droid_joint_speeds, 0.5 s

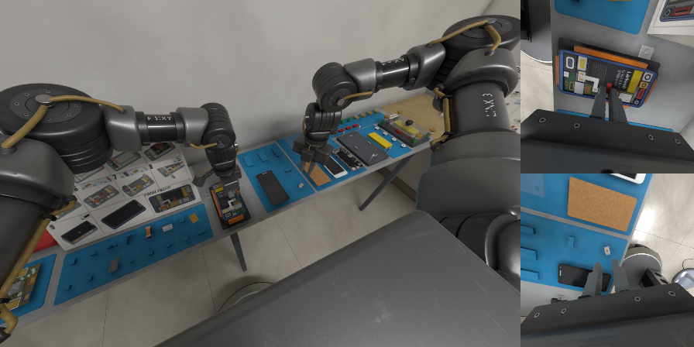R joints 115 51 -120 126 -73 7 42, 427 -341 105, 0 0 -100, -87 -49 0, 19. L joints 100 -13 -111 81 -69 13 96, 479 -71 49, 0 0 -100, 100 3 0, 7. Torso joints 635. Base. Camera 121 -31 564, 59 -26 -77, -40 -92 0

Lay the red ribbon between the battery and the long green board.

[0.00, 0.00, 0.00, 0.00, 0.00, 0.00, 0.00, 0.83, -0.02, 0.00, -0.01, -0.01, 0.01, -0.01, 0.00, 0.96, 0.000, 0.000, 0.000, 0.000]
